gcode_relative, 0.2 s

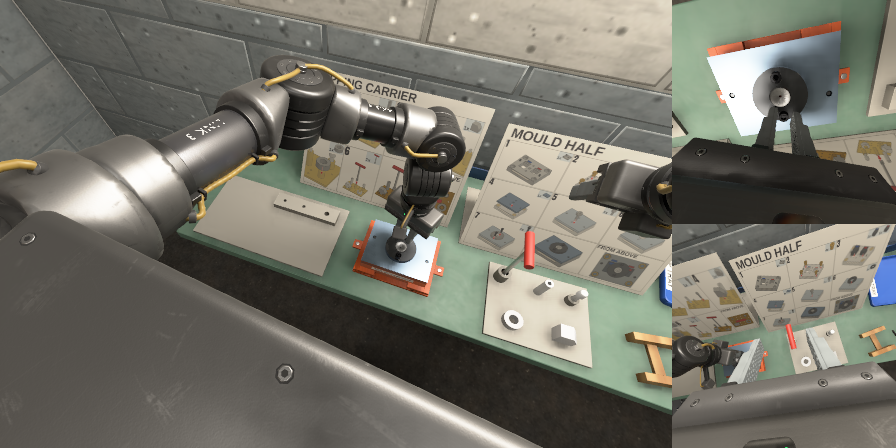R 510 -200 364, 57 3 -82, 6 -100 0, 60. L 522 41 74, 0 0 -100, 32 95 0, 20. Base. Head 25 58. Camera 113 29 731, 48 22 -85, 42 -91 0

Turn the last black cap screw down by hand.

T2 G91 G1 X0.0 Y-0.1 Z-0.3 A0.0 B0.0 C0.3 S0.0
